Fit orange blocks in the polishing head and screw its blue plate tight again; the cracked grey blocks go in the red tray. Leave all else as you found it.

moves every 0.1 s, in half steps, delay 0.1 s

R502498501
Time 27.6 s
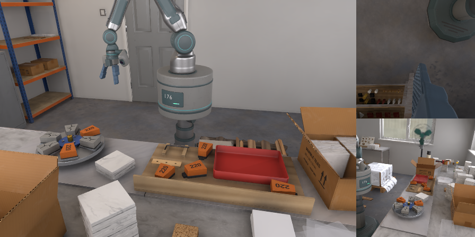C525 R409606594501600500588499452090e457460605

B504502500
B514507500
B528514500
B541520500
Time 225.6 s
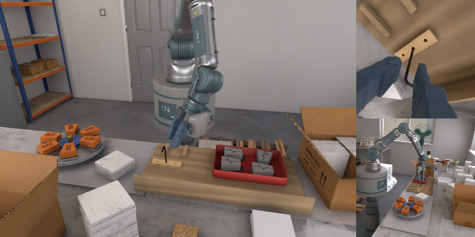C525 R495617438456590501533517407022e515483494

R491512504500500500500
hold
hold
R491510504501494496494
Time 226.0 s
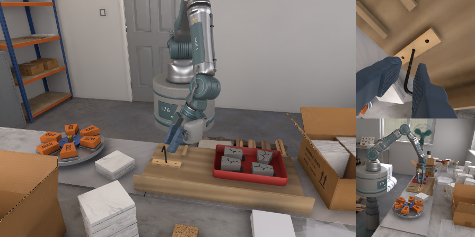C525 R493620438456590501533517407022e514484493

R480524505502488492500
R475530508502488494500
R482526506499492496500
R488520507
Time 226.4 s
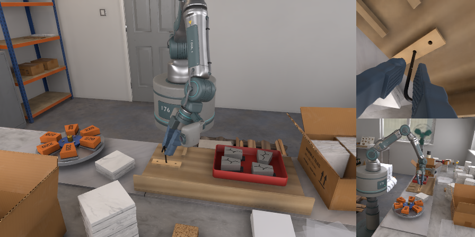C525 R490624439459591499539517410016e511486492

R490514508
R492506506
hold
R499498502
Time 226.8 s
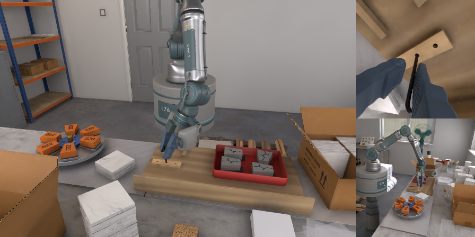C525 R488627440460592499540516410016e510487491

R499498502500500500484
hold
hold
hold
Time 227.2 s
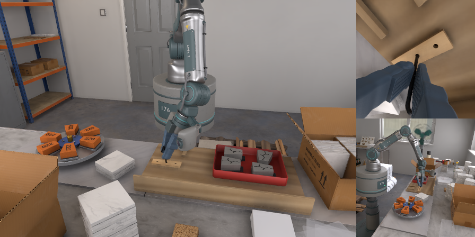C525 R488627440460592499540516410004e510487491

R499496502498500501500
R501494504491500504500
R500490506482500506500
R502484509478500505500
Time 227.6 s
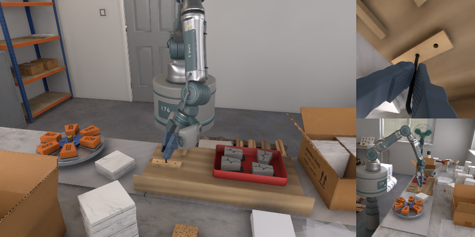C525 R488627440458590493540512409004e511485492

R503476511480500505500
R502468509484500504500
R500466508488500505500
R499474504
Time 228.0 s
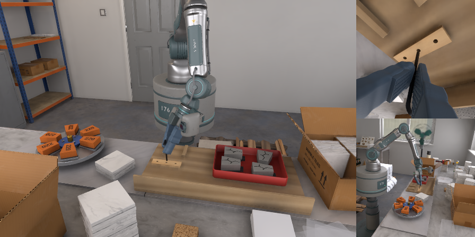C525 R489622441456588483540503408004e513482495

hold
hold
hold
hold
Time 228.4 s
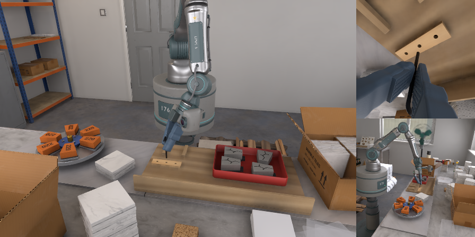C525 R489620441454587482540502408004e513480497

R502492515506504485500
R507486527512506472500
R508486531515510460500
R511494530516512455500
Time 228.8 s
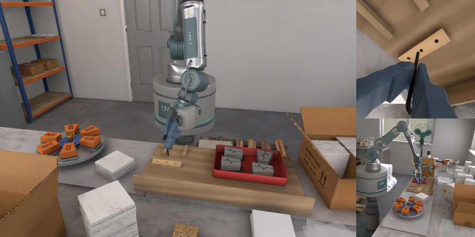C525 R490619444464593488538502407004e510477499

R511500528517516451500
R514500526516516448500
R515500531515518444500
R516498533512522439500
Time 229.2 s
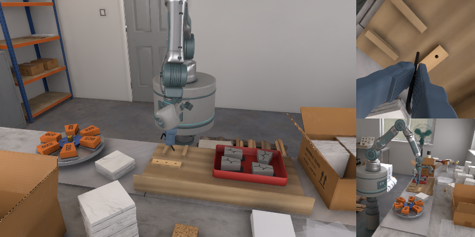C525 R493619449496600500528501404004e500475502

R519496536507524434500
R523494537501528428500
R525492540494530420500
R523490539485530415500
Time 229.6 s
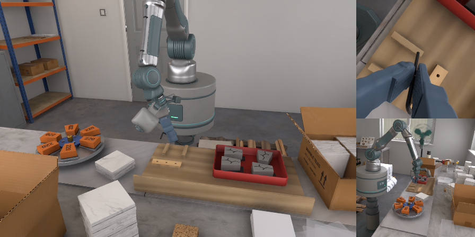C525 R497619457547588498506494400004e481478502

R519494538477528415500
R517508538474524425500
R513524537478516442500
R512538532487508470500
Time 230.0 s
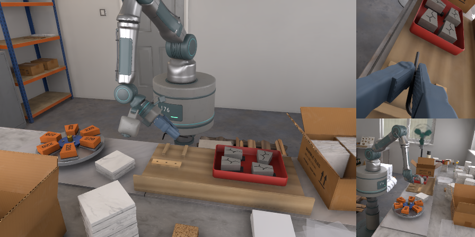C525 R501620464581554476484481403004e460493498

R508536523495502488500
R507522514
hold
hold
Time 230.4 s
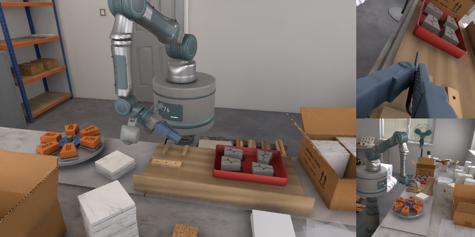C525 R502625466583549473482479404004e456500496

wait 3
R502498501
hold
R502498501
R502498501
hold
hold
R499514502
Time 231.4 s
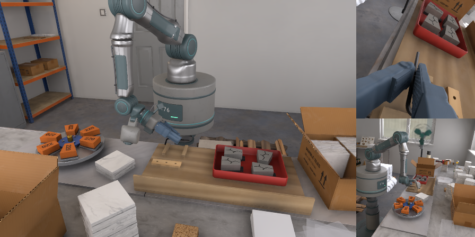C525 R502625466583549474482479404004e456500495

R499528502
R499532502
R501522502
R501514502
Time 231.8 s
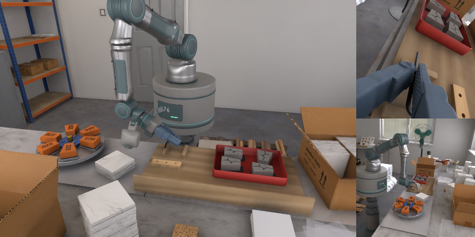C525 R502630466583549474482479404004e454505493

R501512502
hold
hold
hold
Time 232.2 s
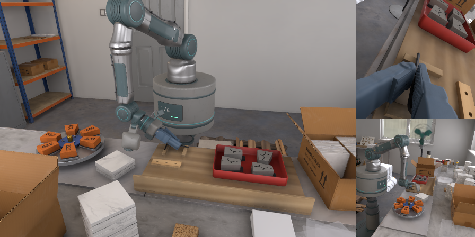C525 R502633466583549474482479404003e454507493

hold
R502498501500498500510
R502498501500498500507
hold
